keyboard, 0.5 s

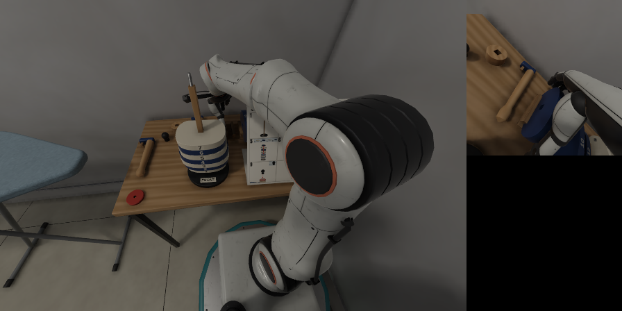R -64 466 594, 14 99 -5, -24 8 97, 136, tips 21 -35 163, 30 168 164, 6 168 165, -18 169 159, -40 164 133. Base. Camera 538, 0 76 64, 100 0 0

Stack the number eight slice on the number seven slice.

> a1 f3 w2 thumb 0 9 7 index 0 -12 8 middle 0 -10 8 ring 0 -11 8 little 1 -14 11
